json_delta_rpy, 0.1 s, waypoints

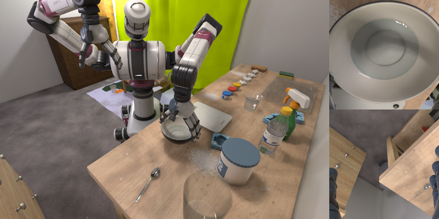R 511 -120 303, 0 0 -100, 0 100 0, 126, tips 0 -75 145, 23 74 147, 0 74 147, -23 74 147. L 674 191 88, -1 -1 -100, -56 -83 1, 126, tips 0 85 139, 23 -74 146, 0 -79 144, -23 -76 145. Camera 1181 98 554, -81 5 -59, 5 100 1

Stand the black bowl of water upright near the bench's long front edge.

{"right": {"position": {"x": -0.2, "y": -0.4, "z": 0.3}, "rotation": {"roll": 0.0, "pitch": -0.2, "yaw": 0.0}}, "left": {"position": {"x": -0.4, "y": 0.0, "z": 1.8}, "rotation": {"roll": 0.4, "pitch": 0.3, "yaw": 0.4}, "thumb": {"thumb_x": 0.0, "thumb_y": -29.1, "thumb_z": 10.4}, "index": {"index_x": 0.0, "index_y": 14.8, "index_z": 4.7}, "middle": {"middle_x": 0.0, "middle_y": 15.6, "middle_z": 5.6}, "ring": {"ring_x": 0.0, "ring_y": 16.5, "ring_z": 5.3}}}
